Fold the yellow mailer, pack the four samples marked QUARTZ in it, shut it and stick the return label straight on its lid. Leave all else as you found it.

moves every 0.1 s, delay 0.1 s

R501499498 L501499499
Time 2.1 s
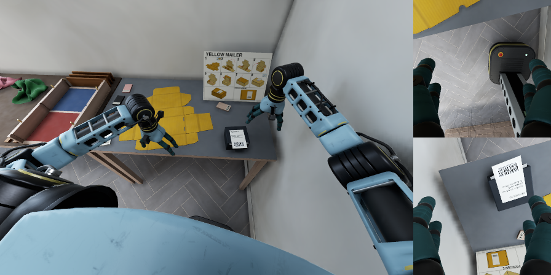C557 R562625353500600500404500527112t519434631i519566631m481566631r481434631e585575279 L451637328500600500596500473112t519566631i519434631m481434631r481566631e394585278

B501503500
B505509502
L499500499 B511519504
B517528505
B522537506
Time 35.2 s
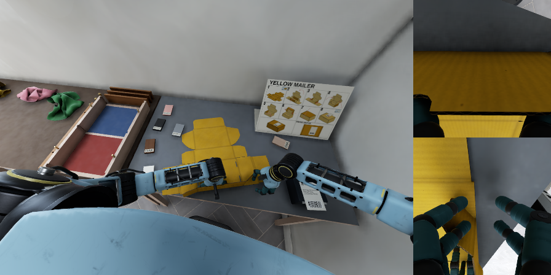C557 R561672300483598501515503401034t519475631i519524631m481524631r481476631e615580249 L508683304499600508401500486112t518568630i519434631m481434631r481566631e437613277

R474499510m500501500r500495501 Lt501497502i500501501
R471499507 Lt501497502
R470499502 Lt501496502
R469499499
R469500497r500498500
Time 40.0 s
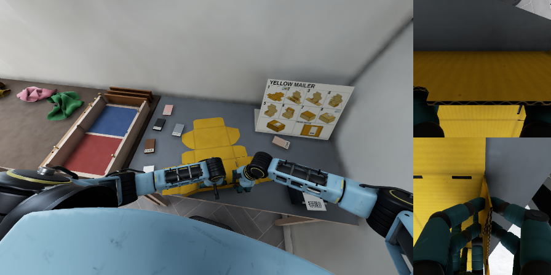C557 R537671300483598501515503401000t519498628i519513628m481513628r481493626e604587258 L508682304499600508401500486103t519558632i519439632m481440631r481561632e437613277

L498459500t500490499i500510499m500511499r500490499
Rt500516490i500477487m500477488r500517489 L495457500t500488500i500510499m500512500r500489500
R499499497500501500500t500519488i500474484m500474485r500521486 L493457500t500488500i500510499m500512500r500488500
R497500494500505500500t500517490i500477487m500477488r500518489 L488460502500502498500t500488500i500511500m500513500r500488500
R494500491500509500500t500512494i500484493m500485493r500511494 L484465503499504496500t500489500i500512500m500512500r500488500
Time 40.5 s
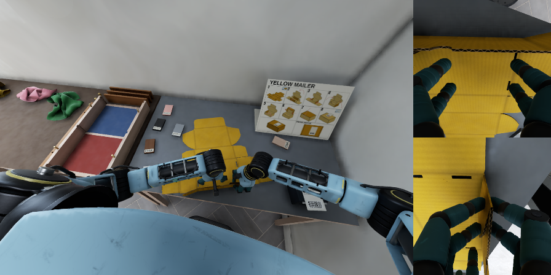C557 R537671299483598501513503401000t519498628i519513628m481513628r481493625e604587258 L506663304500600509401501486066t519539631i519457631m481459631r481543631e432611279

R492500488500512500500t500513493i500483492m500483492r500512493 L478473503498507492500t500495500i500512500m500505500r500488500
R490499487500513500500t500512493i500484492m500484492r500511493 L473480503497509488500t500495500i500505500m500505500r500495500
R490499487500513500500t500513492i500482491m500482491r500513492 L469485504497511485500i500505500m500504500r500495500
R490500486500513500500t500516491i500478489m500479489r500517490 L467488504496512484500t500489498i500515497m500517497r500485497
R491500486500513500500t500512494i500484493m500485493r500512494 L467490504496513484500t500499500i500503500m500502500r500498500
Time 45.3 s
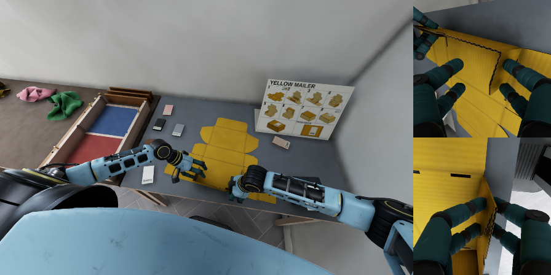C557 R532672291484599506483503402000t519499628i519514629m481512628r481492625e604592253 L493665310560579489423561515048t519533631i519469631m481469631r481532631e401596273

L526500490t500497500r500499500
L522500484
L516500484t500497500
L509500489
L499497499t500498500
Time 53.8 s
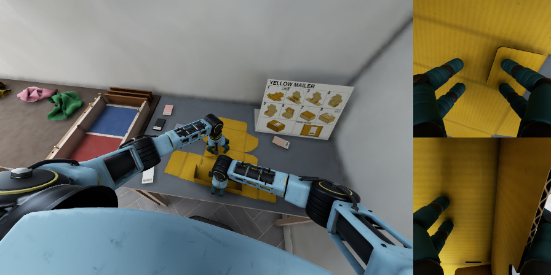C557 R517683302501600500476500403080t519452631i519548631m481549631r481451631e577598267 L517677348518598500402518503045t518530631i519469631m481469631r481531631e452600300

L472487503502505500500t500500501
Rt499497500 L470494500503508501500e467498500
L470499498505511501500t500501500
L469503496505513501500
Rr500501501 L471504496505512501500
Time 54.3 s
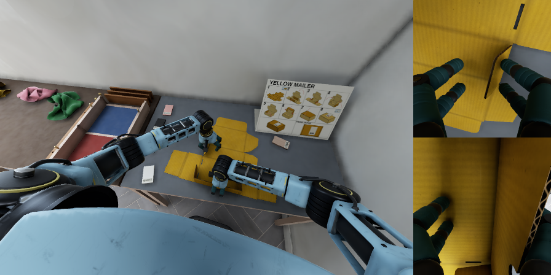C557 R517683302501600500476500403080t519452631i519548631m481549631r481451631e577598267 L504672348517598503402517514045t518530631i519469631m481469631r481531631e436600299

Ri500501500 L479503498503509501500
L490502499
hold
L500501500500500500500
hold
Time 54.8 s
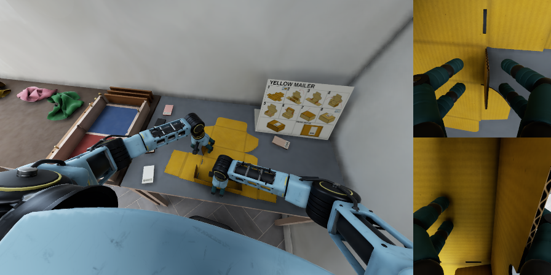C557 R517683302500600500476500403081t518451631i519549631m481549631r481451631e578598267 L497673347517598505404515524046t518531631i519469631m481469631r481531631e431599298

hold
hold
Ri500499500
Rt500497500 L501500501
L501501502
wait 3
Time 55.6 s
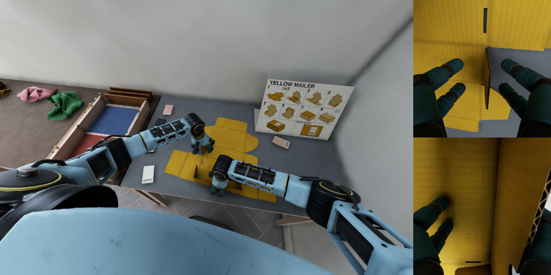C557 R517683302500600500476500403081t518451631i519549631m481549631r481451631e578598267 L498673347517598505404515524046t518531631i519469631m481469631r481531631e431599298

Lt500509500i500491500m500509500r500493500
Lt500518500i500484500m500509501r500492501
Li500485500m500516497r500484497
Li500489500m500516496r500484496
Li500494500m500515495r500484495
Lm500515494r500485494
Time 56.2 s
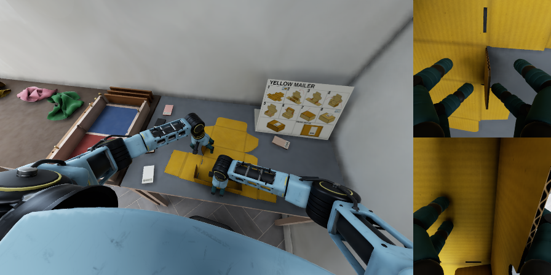C557 R517683302500600500476500403081t518451631i519548631m481549631r481451631e578598267 L497673347517598505404515524078t518548631i519454631m481485629r481516629e431599298

Rt500497501 Lm500514493r500486493
Lm500513493r500486493
Lm500514492r500486492
hold
Rt500498500i500498500m500498500r500502501
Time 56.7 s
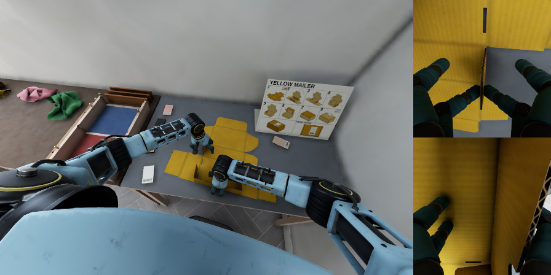C557 R517682302501600500476500403081t518451632i519548631m481549631r481451631e578598267 L497673347517598505404515524081t518549631i519452631m481493626r481508626e431599298

Rt500503500i500492501m500492501r500508501
Rt500509500i500485500m500485500r500515500
Rt500512500i500483500m500483500r500519500
Rt500505500i500494500m500494500r500510500
Rt500509500i500495499m500495499r500513500 L500499499
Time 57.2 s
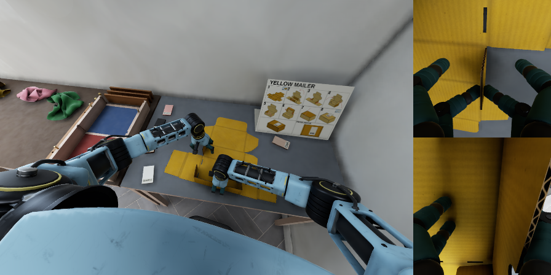C557 R517683302501600501476501403062t518455631i519534631m481534631r481455631e577598266 L497673347517598505404515524081t518549631i519452631m481494626r481508626e431599297

hold
Rt500507500i500500499m500499499r500510500
Rm500501500
Ri500502500m500502500r500508500
Rt500505500m500503500
Ri500502500r500507500
Rr500506501 L500496497
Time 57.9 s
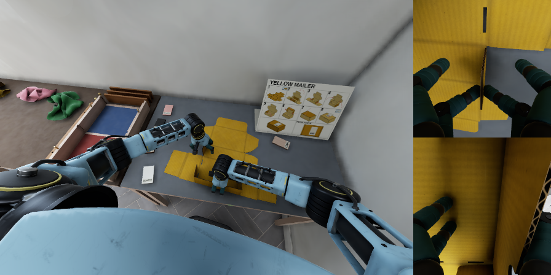C557 R517683302501600500476500403062t519456630i519534631m481534631r481456630e577598266 L497673347517598505404515524081t518549631i519452631m481494626r481508626e431599297

Ri500502500m500502500 L500492492500502500500
Rt500504501 L498488487
L497487483
L496488481
L496490479
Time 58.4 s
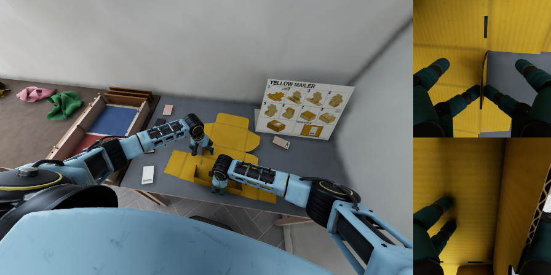C557 R517683302500600500477500403064t518456630i519536631m481536631r481456630e577598266 L497670342517598505405515526081t518549631i519452631m481494626r481508626e426599295

L495493479
L495492478
L495495478
L495498478
L495503478
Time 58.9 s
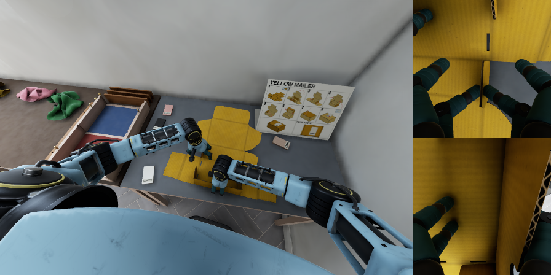C557 R517682302500600500477500403062t518458631i519536631m481537631r481459630e578598266 L495668335517598505404515525081t518549631i519452631m481494626r481508626e422599293

L495506478
L495509479
L495512480
L496515481
L496517483
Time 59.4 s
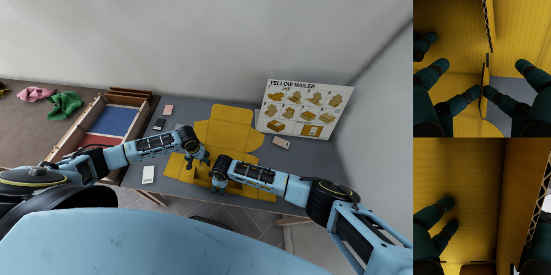C557 R517683302500600500477500403063t518458631i519536631m481537631r481458631e578598267 L493670326517598506405515526081t518549631i519452631m481493626r481507625e417600289

L497516487
L498512492
hold
hold
hold
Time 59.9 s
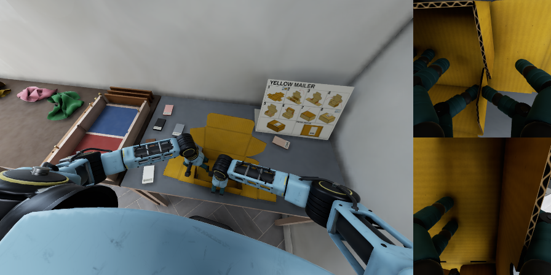C557 R517683302500600500477500403063t518457631i519536631m481537631r481458631e578598267 L492674322518598506405516526081t518549631i519452631m481492626r481506624e416600287

hold
L500506499
L500508498499498501500
L499510497
L499511497499497500500
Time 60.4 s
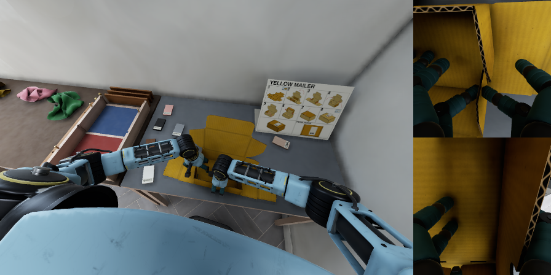C557 R517683303500600500477500403063t518457631i519536631m481537631r481458631e578598267 L492675322517598506404515524081t518549631i519452631m481492626r481506624e416601287

hold
L500507500
hold
hold
hold
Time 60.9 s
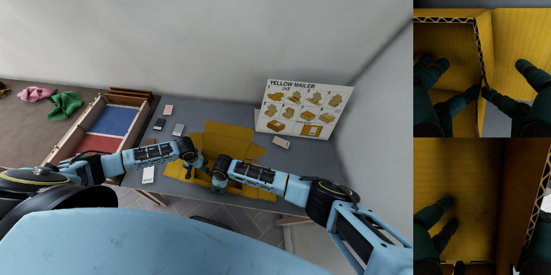C557 R517683303500600500477500403063t518457631i519536631m481537631r481458631e578598267 L491676321518598506404516523081t518549631i519452631m481492626r481505623e416601286

R506497492t500502501i500502501m500502501r500502501 L500505503499500508500
R510487486496499500500t500498501i500507501m500507501r500498501 L501506505499500515500
R520481481t500493500i500512500m500512500r500493500 L501509506499499516500
R528480479t500491500i500512500m500512500r500491500e536488491 L501512503499499511500
R534484478 L500515500499500506500
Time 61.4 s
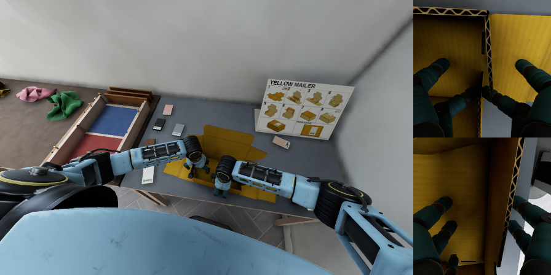C557 R521678297500600498478498402074t518453631i519544631m481544631r481455631e582597265 L491677321505600505403503522081t518549631i519452631m481493626r481506624e421602287

R535488480i500505500r500496500 L499519499r500491496
R533492485 L498517499m500511495
R529492490 Lr500490495
R517480496 Lr500489495
R505466501 L498506499m500510495
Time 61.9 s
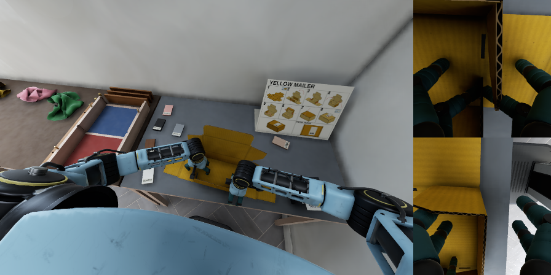C557 R534674291500600497478497402085t518449631i519550631m481550631r481450631e597593260 L491681322502600505403501523081t518549631i519452631m481493625r481507624e424604288

R496455504
R493454506
R494467504
hold
hold
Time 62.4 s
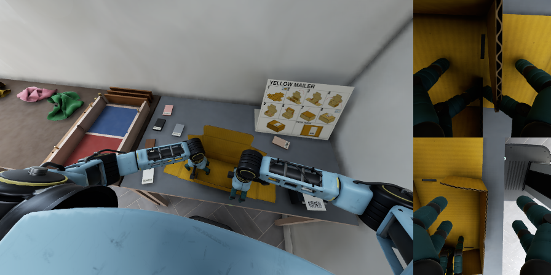C557 R533658293500600497478497402085t518449631i519551631m481550631r481450631e601587262 L491682322502600505403501523081t518549631i519452631m481493625r481506624e424604288

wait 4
R499500500
hold
hold
hold
R513500501500513503500t500511500i500489500m500489500r500511500
R526500502501527505500
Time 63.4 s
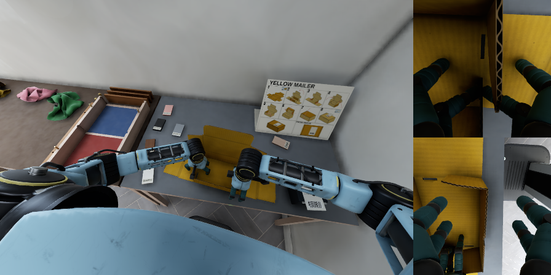C557 R533657293500600497478497403085t518449631i519550631m481550631r481450631e600587262 L491682322502600505403501523081t518549631i519452631m481493625r481506624e424604288

R537500502501537507500t500510500i500489500m500489500r500511500
R539500501501539508500t500511500i500489500m500489500r500511500
R539500502501540508500t500511500i500489500m500489500r500511500
R538500502501540507500t500511500i500488500m500488500r500512500
R538501504501540507500t500512500i500488500m500488500r500512500
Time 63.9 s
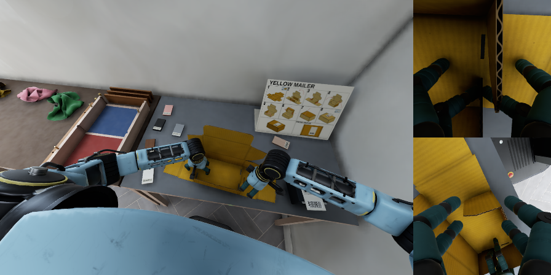C557 R548657294488599501431493428050t518468632i519534632m481533631r481466632e611585249 L491682322502600505403501523081t518549631i519452631m481493625r481506624e424604288

R537503506501539507500t500505499i500494499m500494499r500506499
R535507510499539507500t500514496i500480494m500480494r500520494
R533512515498539508500t500505498i500493498m500493498r500507498
R530517522496539508500t500513496i500482494m500482494r500518494
R529520527496539509500t500496502i500506502m500506502r500494502
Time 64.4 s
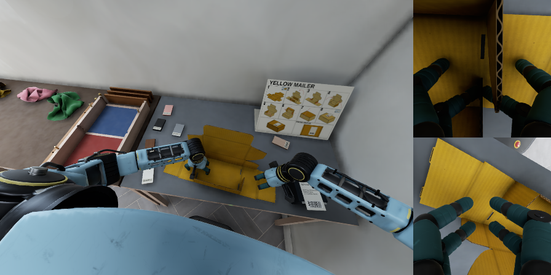C557 R563660299480598509404483478019t518482629i519517629m481517629r481483629e618582237 L491682322502600505403500523081t518549631i519452631m481493625r481506624e424604288

R527523531495539509500m500507503r500493503
R526525533495538510500e491510511
R523524534495534509500i500505502
R520521536496529508500
R514517538498520506500
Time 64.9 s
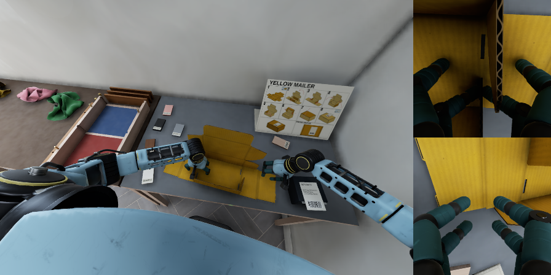C557 R574670313473595514411470533028t518478631i519522631m481522631r481478631e615586240 L491682322502600505403500523081t518549631i519452631m481493625r481506624e424604288

R508513539500512505500
R499509536503505507500
R489506531506502509500
R479505521508500512500 L498503499
R474505512509500514500 L498502499
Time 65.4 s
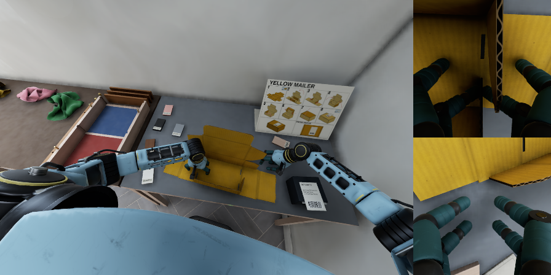C557 R575675328464591520421459546029t518478631i519523631m481522631r481478631e607591248 L491682322502600505403500523081t518549631i519452631m481493625r481506624e424604288

R477503502508500511500 L498501499
R483501494505500507500 L498500499
R490500492
hold
L499501499
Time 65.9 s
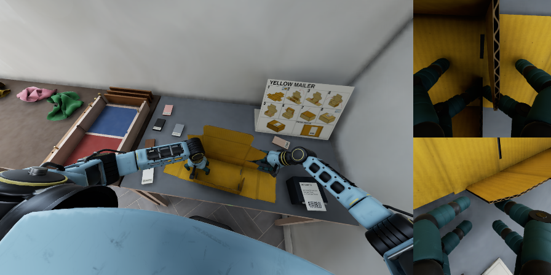C557 R568676328453584527427446542029t518478631i519523631m481522631r481478631e605595246 L490681322501600505403500523081t518549631i519452631m481492625r481506624e423604288

hold
hold
B496498502
B485493509
B471486519
B460479527
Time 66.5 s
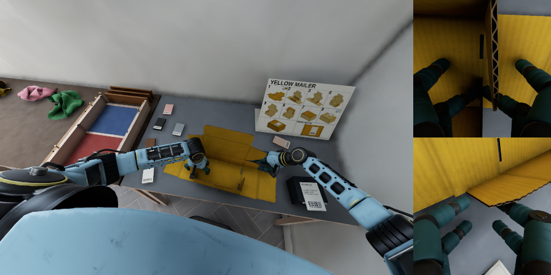C558 R567676327453584526427446542029t518478631i519523631m481522631r481478631e605594243 L491681321502600504403501523081t518549631i519452631m481492625r481506624e424603286

B454476530
B455477529
B464482523
B478489515
hold
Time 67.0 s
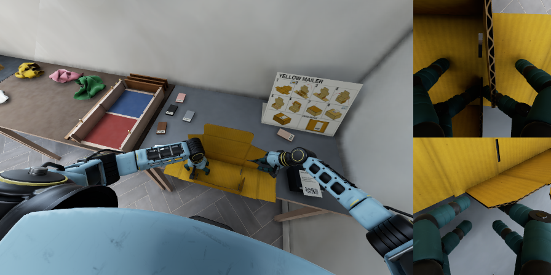C557 R567675329453584527427446541029t518478631i519523631m481522631r481478631e605595249 L490681323501600505403500523081t518549631i519452631m481492625r481506624e424604291

hold
hold
hold
hold
hold
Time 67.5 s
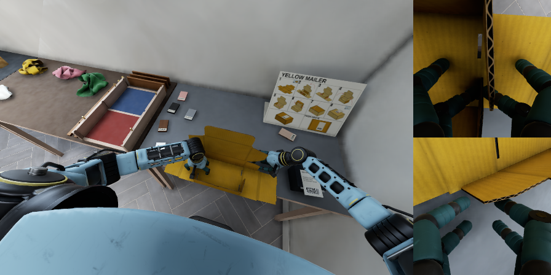C557 R567676328453584526427446542029t518478631i519523631m481522631r481478631e605595245 L491681321501600504403500523081t518549631i519452631m481492625r481506624e424604287

hold
hold
hold
hold
L499501499500501500500
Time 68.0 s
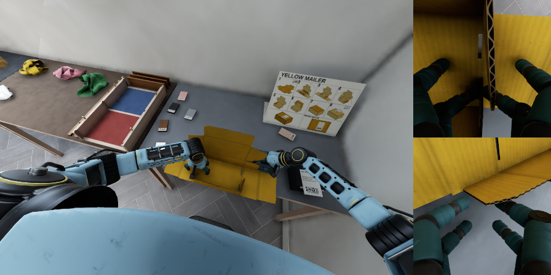C557 R567676328453584527427446542029t518478631i519523631m481522631r481478631e605595246 L491681322501600504403500523081t518549631i519452631m481492625r481506624e424604288

R499499497 L499505499500502500500
R495500489501499502500 L499508499502503500500
R491500479502497504500 L499509498505503499500
R488501473503496505500 L499507498508502498500
R487501471505495505500 L499506497510501497500
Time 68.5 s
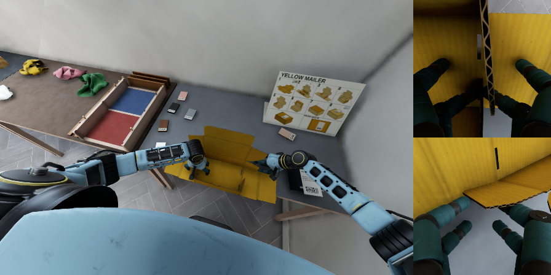C557 R565676323450582527428443539028t518478631i519522631m481522631r481478631e607595242 L491682322503600510403500526081t518549631i519452631m481493625r481506624e423604288

R484501473507492503500 L498506498508500498500t500499501i500499500
R482501476510489501500 L498506498t501498501
R480500482512485498500 Li500498501r500490495
R480500486514484497500 Lt501496501
R478499492514485496500i500501500
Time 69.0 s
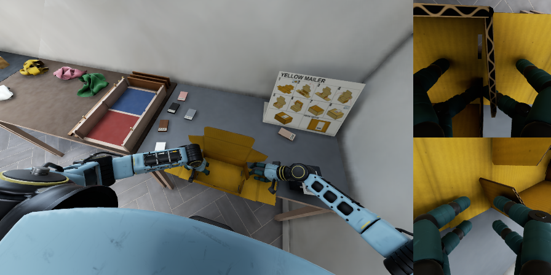C557 R559676314445578530424438521028t518478631i519522631m481522631r481478631e609596235 L491682322504599516404500527082t519550631i519452631m481492625r481507625e421604287

R476499495513488496500
R474499501509494498500
R472500506504501501500i500502500
R474501510498508505500i500501500
R476501512493512507500m500505501
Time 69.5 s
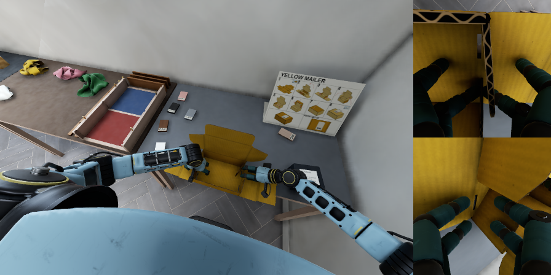C557 R547676314443574535422438506029t518478631i519523631m481519630r481478631e606599234 L491682322504599515404500527082t519549631i519451631m481492625r481507625e421604287

R480501513490515509500
R482501513489516510500m500506501
R488501509492512507500
R495500504m500504501
R507499496496502501500
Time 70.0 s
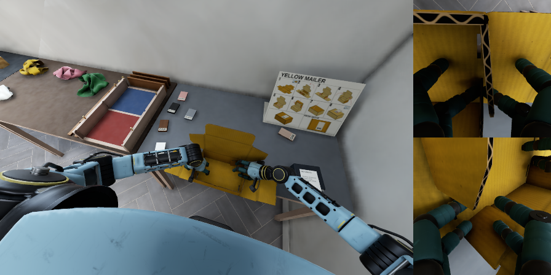C557 R541677318441573536432432527029t518478631i519523631m481523631r481478631e602602237 L491682322504599516404500527082t519549631i519451631m481492625r481507625e421604286

R518499491494500501500
R526499487492500499500
R529498486492499497500e516486496
R531496485493498494500m500499500
R532495483494497490500
